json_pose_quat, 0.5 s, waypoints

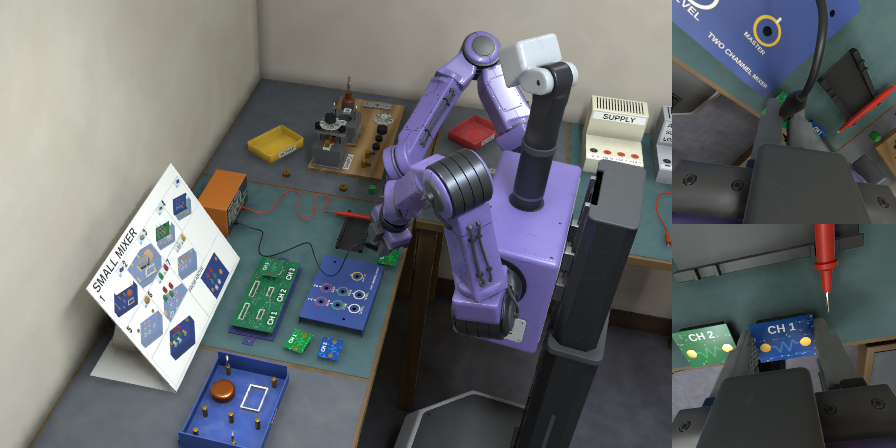R 338 -129 20, 0 0 -100, 13 -99 0, 55. L 334 4 80, 25 -26 -93, 67 -64 36, 10. Base. Camera -6 1286 1246, 25 -73 -64, -94 -35 3
{"right": {"position": [0.338, -0.129, 0.020], "rotation": [0.000, -0.998, -0.063, 0.002], "gripper": 0.055}, "left": {"position": [0.334, 0.004, 0.080], "rotation": [0.172, 0.904, 0.385, 0.064], "gripper": 0.010}, "base": [0.000, 0.000, 0.000]}

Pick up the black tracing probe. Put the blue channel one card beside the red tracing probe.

{"right": {"position": [0.339, -0.128, 0.014], "rotation": [0.001, -0.998, -0.064, 0.001], "gripper": 0.043}, "left": {"position": [0.333, 0.007, 0.080], "rotation": [0.174, 0.900, 0.392, 0.075], "gripper": 0.000}}
